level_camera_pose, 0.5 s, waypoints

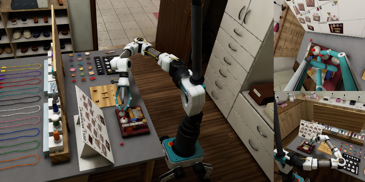R -28 1126 1070, 0 71 -71, 0 71 71, 39, tips 0 54 155, 10 4 199, -12 5 199. Base. Camera 1228, 4 67 74, 100 -6 0
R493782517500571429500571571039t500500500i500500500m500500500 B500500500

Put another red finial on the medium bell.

R493784517500571430500570571024t500499500i493499498m508498498
